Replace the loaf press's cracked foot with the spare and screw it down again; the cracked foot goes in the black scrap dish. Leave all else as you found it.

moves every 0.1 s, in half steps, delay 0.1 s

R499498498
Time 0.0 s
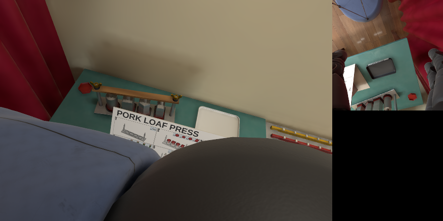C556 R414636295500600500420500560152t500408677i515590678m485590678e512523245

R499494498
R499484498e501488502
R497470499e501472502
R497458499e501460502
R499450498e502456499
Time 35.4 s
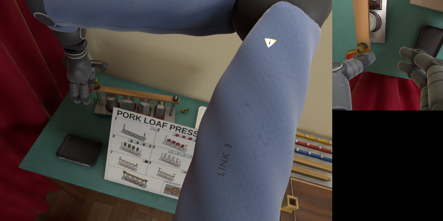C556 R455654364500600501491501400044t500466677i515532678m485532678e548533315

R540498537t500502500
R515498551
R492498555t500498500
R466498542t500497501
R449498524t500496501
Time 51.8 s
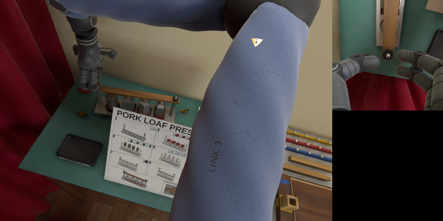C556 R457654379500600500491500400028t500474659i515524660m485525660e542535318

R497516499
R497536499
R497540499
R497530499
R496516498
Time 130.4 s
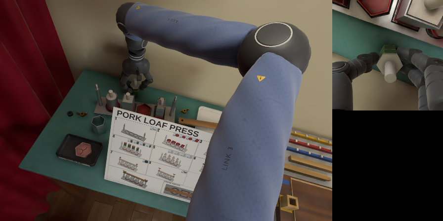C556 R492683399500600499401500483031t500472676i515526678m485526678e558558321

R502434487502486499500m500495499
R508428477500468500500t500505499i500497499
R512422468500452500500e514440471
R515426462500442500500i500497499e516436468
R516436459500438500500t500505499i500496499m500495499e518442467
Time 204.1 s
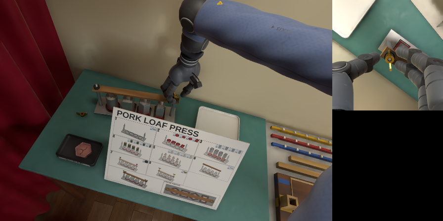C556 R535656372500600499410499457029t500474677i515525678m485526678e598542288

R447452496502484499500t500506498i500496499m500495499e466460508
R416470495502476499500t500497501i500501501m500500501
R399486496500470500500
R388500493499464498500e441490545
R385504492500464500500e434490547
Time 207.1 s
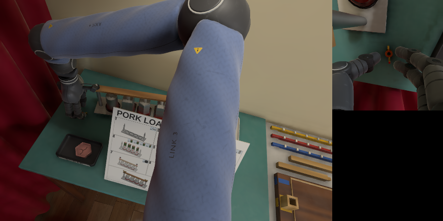C556 R439686367500600500495500400026t500475676i515524678m485523678e528550328

R497516499500486500500
R497520499500492500500
R499522498500496500500
R499520498
R497512499
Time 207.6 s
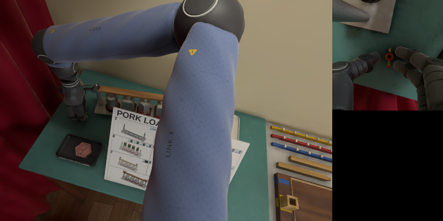C556 R439691367500600500506500400026t500475676i515524678m485523678e527553329

hold
hold
Rt500505500i500495500m500494500
hold
Ri500495500m500494500
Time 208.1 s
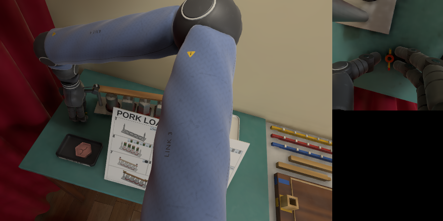C556 R439692367500600500506500400020t500478676i515521678m485520678e527553329

Rt500505500i500495500m500494500
Rt500505500i500495500m500494500
Ri500495500m500494500
Rt500505500i500495500m500494500
R499500498t500499500i500494500m500499499
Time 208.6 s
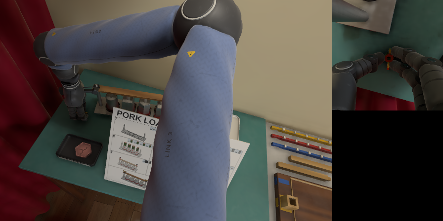C556 R439692367500600500506500400009t500483677i515514678m485514679e527553329

Rt500501500i500499500m500497499
Rt500504498i500498498m500495498
Rt500508497i500497498m500494498
hold
hold
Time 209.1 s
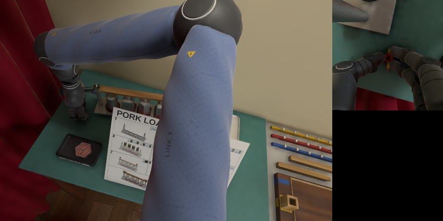C556 R439692367500600500506500400007t500484676i515513678m485513678e527553329

Rt500506498
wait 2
R499478498
R500454500e506470490
R504428502e509454483
R507412505500502500500e513448479
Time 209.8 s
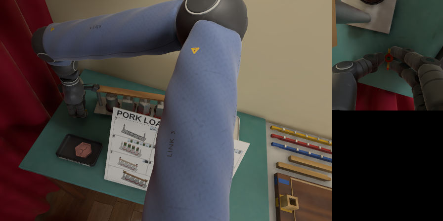C556 R440684368500600500506500400007t500484677i515513678m485513678e528547327

R515402510500504500500
R519398512500506500500
R522398515500506500500
R527398519499508498500
R535408526499510498500e516452472
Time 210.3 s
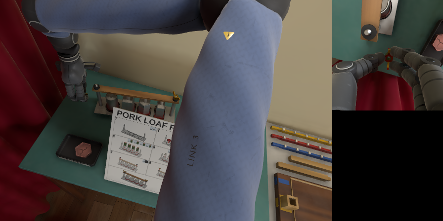C556 R446658372499600501501501400007t500484677i515513678m485513678e534533319

R544420533499512498500e519460473
R550448536500512500500e522480483
R546482532500512500500
R527514519
R507530505
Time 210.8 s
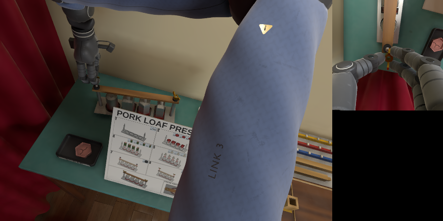C556 R457647379499600500491500400007t500484677i515513678m485513678e540527315

R497522499
hold
hold
R498498497
hold
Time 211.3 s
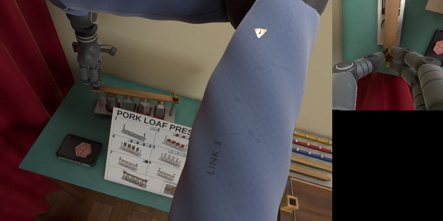C556 R457651380499600500491500400007t500484677i515513678m485513678e540530316

hold
hold
R496498498
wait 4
R496500498
R496502498
R498506497
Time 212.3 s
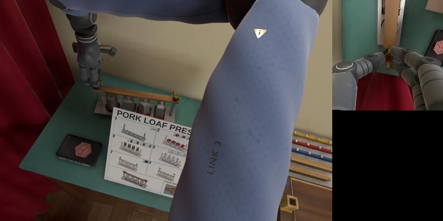C556 R457652380499600500491500400007t500484677i515513678m485513678e540530316

R498508497
R499508498
R497508499
R497508499
R498506497
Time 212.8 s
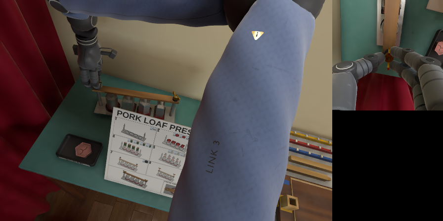C556 R457654379499600500491500400007t500484677i515513678m485513678e540531317

hold
R499498498
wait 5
Rt500504498i500498499m500496499
Rt500501500i500499500m500499500
Rt500499500i500501500m500501500
Rt500497500i500503500m500503500
Rt500496500i500504500m500504500
Rt500495500i500506500m500507500
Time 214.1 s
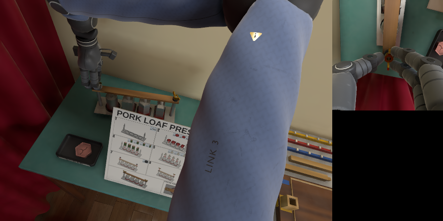C556 R457655379499600500491500400012t500481677i515516678m485516679e540532317

Rt500487500i500513500m500516499
Rt500488500i500514500m500515499
hold
Rt500496500m500504500
hold
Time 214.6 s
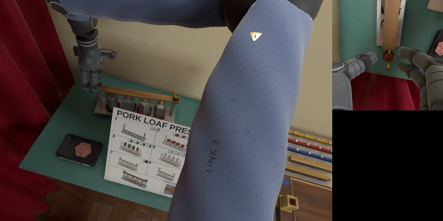C556 R457655379500600500491500400041t500467677i515531678m485532678e540532317

hold
R502496492
R517492474
R527488455
R524490445
R509496447
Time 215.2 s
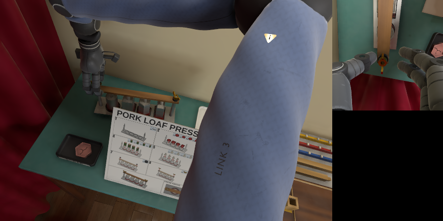C556 R460654375499600501491501400042t500467677i515531678m485532678e545531315

R482500453
R460500463t500502499
R444500483t500503499e458500515
R443498505
R452498529
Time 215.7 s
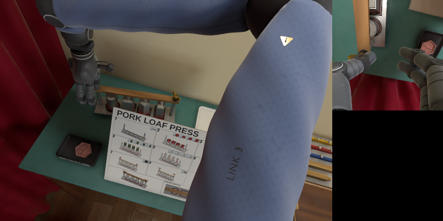C556 R455654365500600501491501400042t500467676i515531678m485532678e545530315

R474498547
R501500555500500500500
R523500549t500497501
R542498529
R552496507t500496501
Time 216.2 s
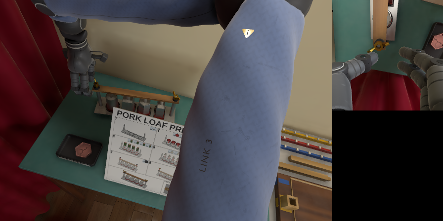C556 R452654377500600500491500400040t500469676i515531678m485532678e539532317

R550496483
R538498462e541494483
R516498447e529492486
R491498443e512496493
R466498453t500503500
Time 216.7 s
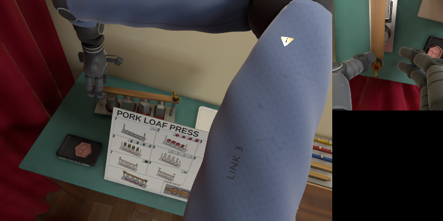C556 R462654369500600501491501400045t500464677i515531678m485532678e549530313

R449498471
R442498496t500504499
R445500517t500503499
R462500538t500502499
R485500550
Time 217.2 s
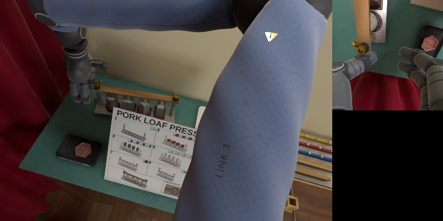C556 R451654366500600501491501400040t500469676i515531678m485532678e541530316

R512498553500500500500t500498501e488506507
R533498541e506502499
R548496519t500496501
R554498497
R546496471t500497501
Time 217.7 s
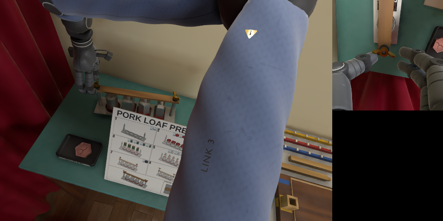C556 R455654377500600500491500400040t500469676i515531678m485532678e540531317

R528498452
R502498443
R479498447t500502499
R458498462t500503499e479498507
R445500481e462500515
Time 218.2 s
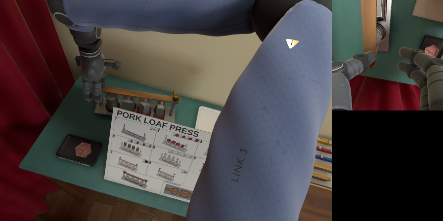C556 R461654367500600501491501400045t500464678i515531678m485532678e549530313

R444500507t500504499e454506520
R452498529e454510520
R472498548
R496500553
R522500547t500497500
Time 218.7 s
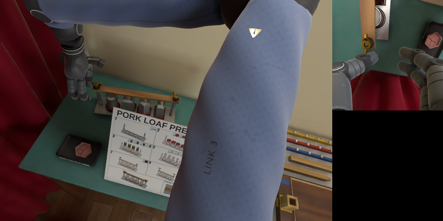C556 R449655372500600500491500400039t500470676i515531678m485532678e537531318

R543498531t500497501
R553496509t500496501
R551496485
R538496462e543494482
R518498446e532492484
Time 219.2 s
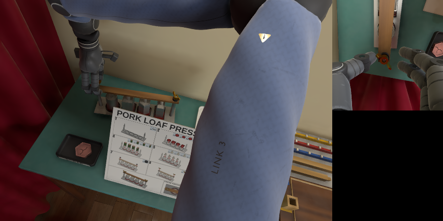C556 R460655376500600500491500400043t500466677i515531678m485532678e544532316

R489498444
R468498452
R451498470t500503499
R443500493t500504499
R445500517
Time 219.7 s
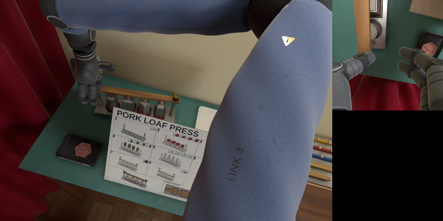C556 R456655365500600501491501400044t500465677i515531678m485532678e544530315

R460500539t500502500
R483498551e467508514
R509498552t500498501e485504506
R533498541t500497501
R549498521t500496501
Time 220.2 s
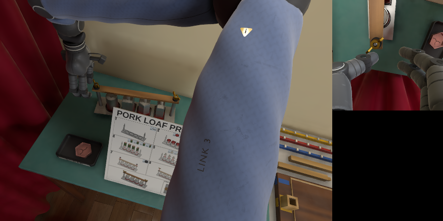C556 R451655376500600500491500400039t500470676i515531678m485532678e538531318

R549498493
R539498475t500497500
R518498478
R502496492
R496498498
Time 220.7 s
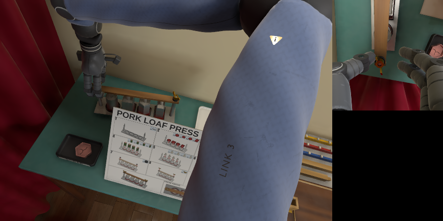C556 R461655374500600500491500400045t500464677i515531678m485532678e545531315

Rt500502500
Rt500503500
hold
R498496497t500503500
Rt500503499
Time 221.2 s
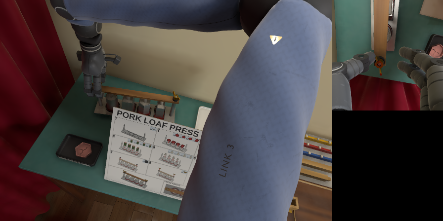C556 R461655374500600500491500400044t500465677i515531678m485532678e545531315

Rt500503499
Rt500504499
hold
Rt500502499i500498500m500499500
R494498501500496500500t500503499
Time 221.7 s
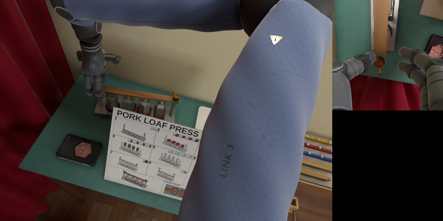C556 R461655374500600500491500400043t500466677i515531678m485532678e545531315

R491500508500490500500t500508498i500495499m500495499
R486502515500482500500t500512497i500492498m500491498
R482504522500478500500t500514496i500489497m500489497
R483504519502480499500t500511497i500490498m500490498
R486504515502484499500t500493503i500504502m500504502
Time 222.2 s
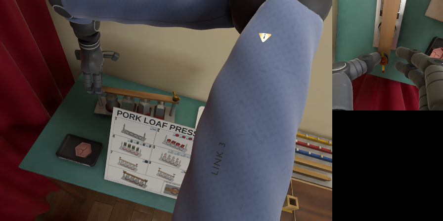C556 R458656378500600500504500400020t500480673i515521676m485522676e540531317

R491500508t500488504
R497498502500496500500
Rt500499501i500499500m500500501
Rt500504500i500495500m500495500
R496498498t500505500
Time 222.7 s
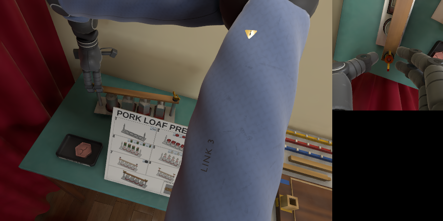C556 R457656380500600500511500401034t500470677i515526678m485527678e539531317

Rt500505500i500495500m500495500
Rt500505500i500495500m500495500
Rt500505500i500495500m500495500
Rt500505500i500495500m500495500
Rt500505500i500495500m500495500
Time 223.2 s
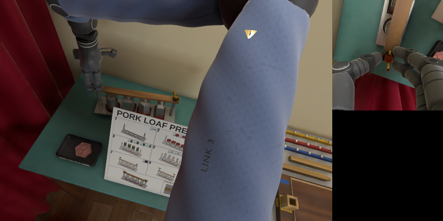C556 R457656380500600500510500401016t500479676i515518678m485518678e539531317

Rt500505500i500495500m500495500
Rt500505500i500495500m500499500
Rt500501499i500499499m500498499
Rt500506497i500495497m500494497
Rt500510495i500492496m500491496
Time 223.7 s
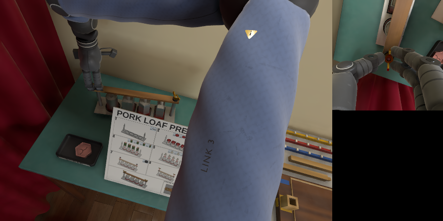C556 R457656380500600500510500401009t500483677i515514678m485516678e539531317

hold
hold
Rt500508497
Ri500494498
hold
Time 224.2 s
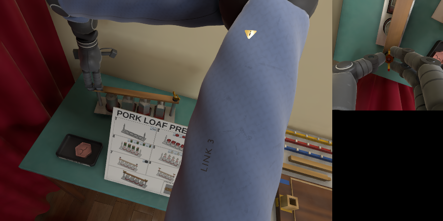C556 R457657380500600500510500401007t500485676i515513677m485514678e539531317

hold
R499496498500516500500
R499496498500532500500e503510505
R499496498500538500500t500509497i500494498
R499496498500538500500t500508497i500495498
R499496498500538500500m500491497
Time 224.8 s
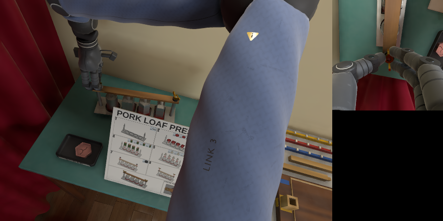C556 R457657380500600500485500401006t500485676i515511677m485515678e540533318

R499496498500538500500
R497496499500538500500m500490497
R497496499500538500500
R497496499499538498500t500509496i500494498m500489496e499512505
R497498499499538498500t500510495i500493497m500488495
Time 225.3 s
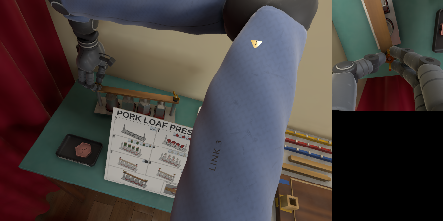C556 R457656379500600500452500412006t500486676i515512677m485516678e542537319

R497498499502538499500t500511495i500492497m500486495
R499498498502538499500
R500496500500538500500
R498496501500538500500e500510504
R498498501500538500500e493494500
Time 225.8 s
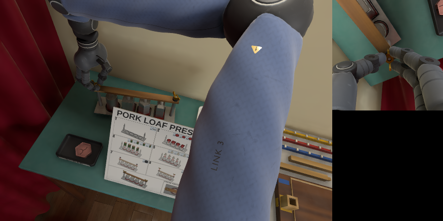C556 R457657379500600500425500434005t500486675i515511677m485516678e544540320

R498498501500538500500e486482496
R498496501500538500500
R498498501500536500500
R498498501500528500500
R498498501501520497500
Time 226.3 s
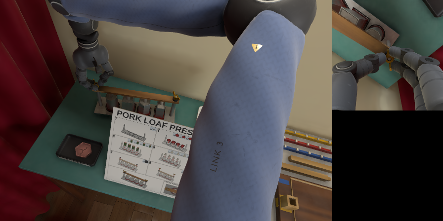C556 R457657379500600500409500459005t500486675i515511677m485516678e543538319

R499498503501514497500
R499498503500512500500
R499498503500514500500
R499498498500496500500i500494497m500485494
hold
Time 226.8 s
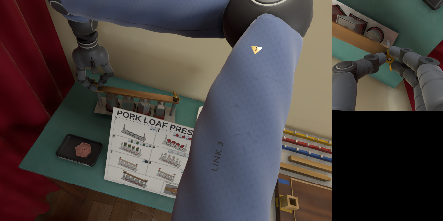C556 R457657379500600500405500470005t500486675i515510677m485516678e544540320

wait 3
Rt500507497i500496498m500491496
Rt500502499i500499499m500498499
Rt500499500i500501500m500501500
Rt500498500i500502500m500502500
Rt500496500i500503500m500503500
Rt500494500i500507500m500505500
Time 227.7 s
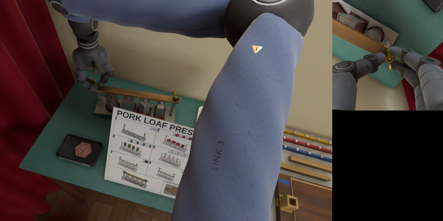C556 R457657379500600500406500466009t500484675i515513677m485518678e544540320

Rt500491501i500512501m500509500
Rt500492501m500507500
Rm500504500
Ri500503500
R497492499t500498500
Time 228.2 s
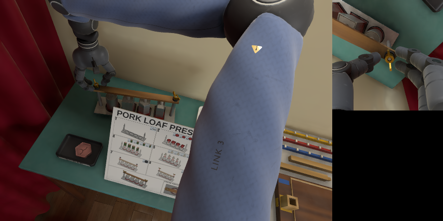C556 R457657379500600500406500466028t500474676i515524678m485526678e544540320

R497474499e493484495
R496454498t500494500i500506500m500505500e488462486
R497432495t500490500i500510500m500509500e489452481
R496420489502500499500e490442474
R496414472e489424460
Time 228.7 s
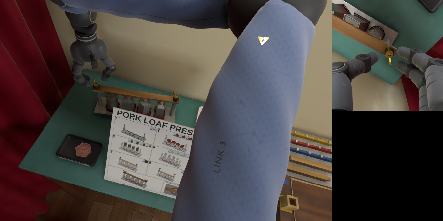C556 R457646379500600500406500466043t500466676i515532678m485532678e542529315

R494416457e494428457
R496424452e505448465
R496438456
R497454467
R496468477
